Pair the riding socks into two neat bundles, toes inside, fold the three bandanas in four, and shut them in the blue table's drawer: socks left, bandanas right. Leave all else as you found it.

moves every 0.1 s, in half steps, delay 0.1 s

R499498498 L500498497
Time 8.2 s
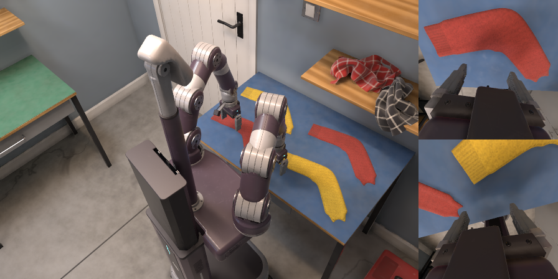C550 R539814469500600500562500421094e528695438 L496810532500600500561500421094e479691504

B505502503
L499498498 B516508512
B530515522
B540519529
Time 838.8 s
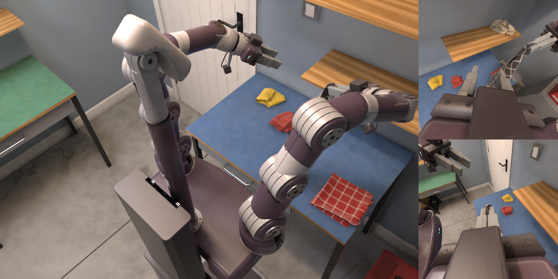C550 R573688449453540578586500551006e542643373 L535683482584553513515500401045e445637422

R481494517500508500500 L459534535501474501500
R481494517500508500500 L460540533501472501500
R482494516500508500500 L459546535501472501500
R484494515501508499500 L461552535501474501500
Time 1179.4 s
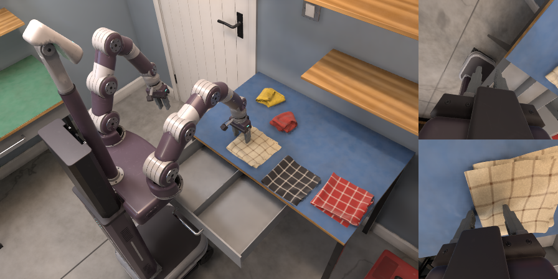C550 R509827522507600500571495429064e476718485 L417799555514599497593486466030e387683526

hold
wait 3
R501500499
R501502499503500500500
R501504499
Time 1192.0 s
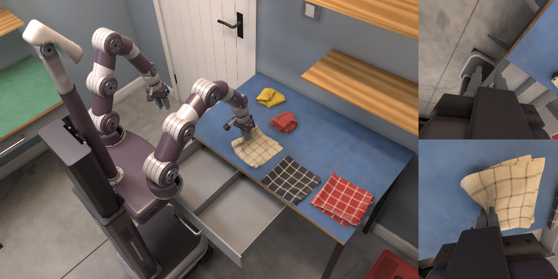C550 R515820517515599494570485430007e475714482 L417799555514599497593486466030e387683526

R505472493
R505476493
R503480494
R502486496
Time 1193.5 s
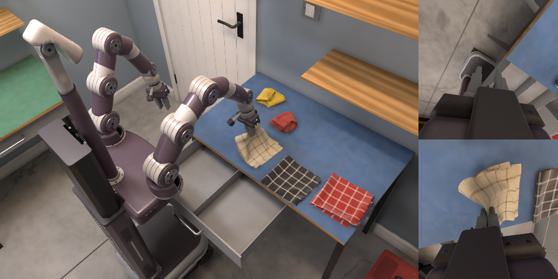C550 R520807511514599496570488429007e475704473 L417799555514599497593486466030e387683526

R523454471506500500500
R523452471506500500500
R520448471
R520446468
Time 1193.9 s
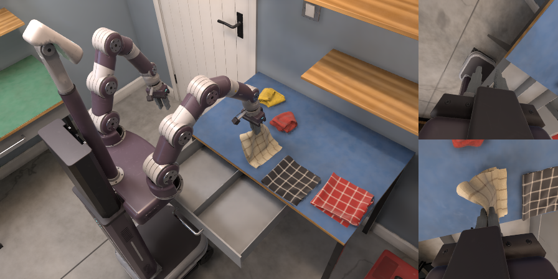C550 R526797505514599501570491429007e475698466 L417799555514599497593486466030e387683526

R519446467
R516450467
R514462465
R513474464499500501500
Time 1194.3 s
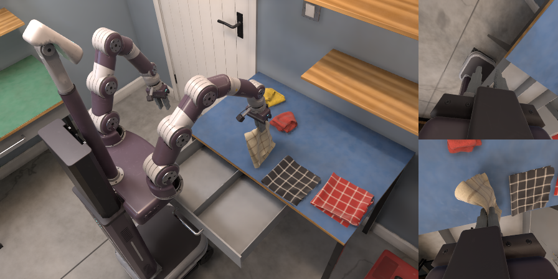C550 R530786498514599501570491429007e474694460 L417799555514599497593486466030e387683526

R509484459498500504500
R503492456498500504500
R498496453497500503500
R494496449497500503500
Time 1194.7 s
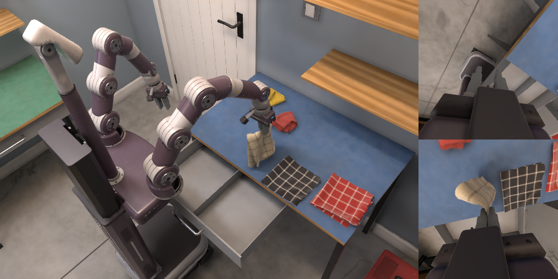C550 R532783489511599500570492429007e474692456 L417799555514599497593486466030e387683526

R490496444498500504500
R486496440497502506500
R482496438496502504500
R480496437496500504500
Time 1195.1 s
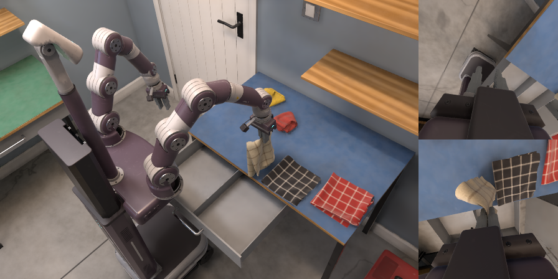C550 R530783477508600498570493429007e472689450 L417799555514599497593486466030e387683526

R479496435497500506500
R479496435497500506500
R477496437
R477498437496500504500
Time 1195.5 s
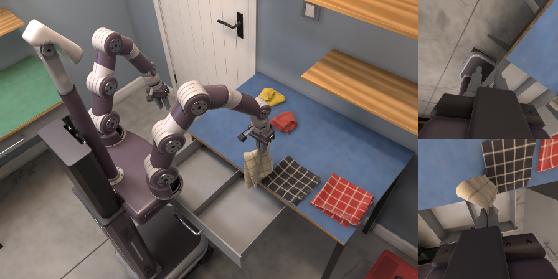C550 R526782463505600497570494429007e468685443 L417799555514599497593486466030e387683526

R477498437496500504500
R479498438497500506500
R480498440497502506500
R483498440496502504500
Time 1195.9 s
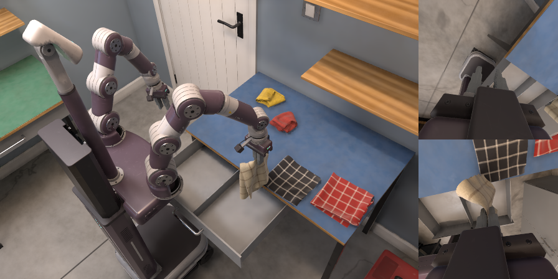C550 R521782450502600495571495429007e466683438 L417799555514599497593486466030e387683526

R483502437494500505500
R480508434494500505500
R479514432495500507500
R481518431497500506500
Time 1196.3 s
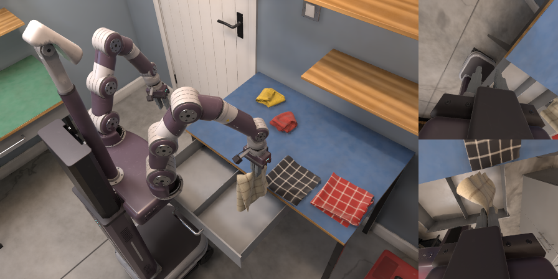C550 R518784436498600492570495429007e465683433 L417799555514599497593486466030e387683526

R482522435496500504500
R484524444494500505500
R489526458494500505500
R493530471494500505500
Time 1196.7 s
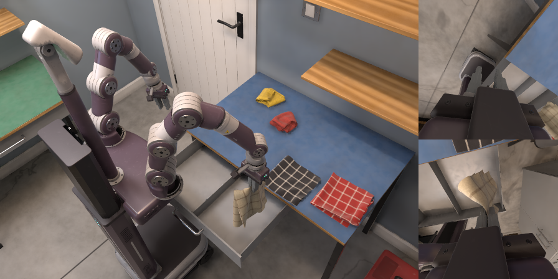C550 R514789423494599490570497429007e468685429 L417799555514599497593486466030e387683526

R498534483
R502538490
R502546496
R500554497
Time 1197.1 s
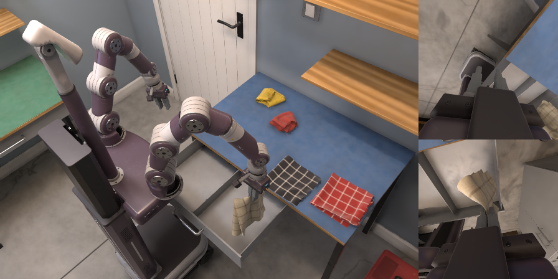C550 R514797419492599488571497429007e474689428 L417799555514599497593486466030e387683526

R500554497
R499552499
R499540499
R499526499
